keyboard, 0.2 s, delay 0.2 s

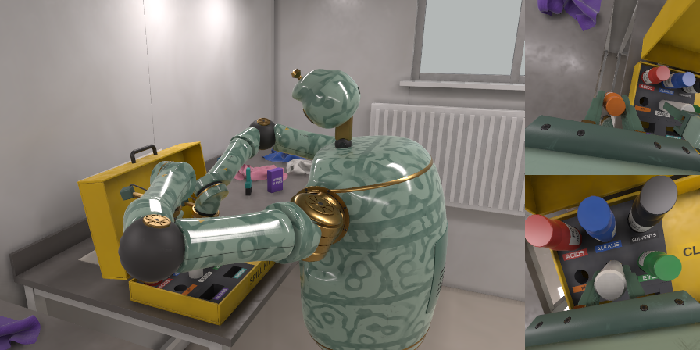R -183 571 1094, -24 97 10, 43 1 91, 37. L -261 470 911, -38 91 18, 42 0 91, 29. Base. Camera 667, 0 30 96, 100 1 0

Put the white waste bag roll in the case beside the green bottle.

R> f4 x12 L> x11
